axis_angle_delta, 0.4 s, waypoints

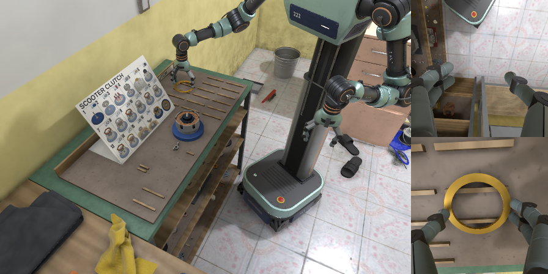R 431 -493 46, 1 -1 -100, 48 -88 1, 92, tips 0 -55 145, 12 54 147, -12 54 147. L 288 277 160, 0 0 -100, -51 86 -1, 78, tips 0 48 145, 12 -47 147, -12 -47 147. Base. Camera 1068 651 940, -39 -58 -71, -82 57 -1

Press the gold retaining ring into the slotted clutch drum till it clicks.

right position: 0.0 0.0 -0.6; gripper: 9.3; thumb: 0.0 0.0 0.0; index: 0.0 0.0 0.0; middle: 0.0 0.0 0.0
left position: 0.0 0.0 0.0; gripper: 7.9; thumb: 0.0 0.0 0.0; index: 0.0 -0.1 0.0; middle: 0.0 -0.1 0.0
base: 0.0 0.0 0.0
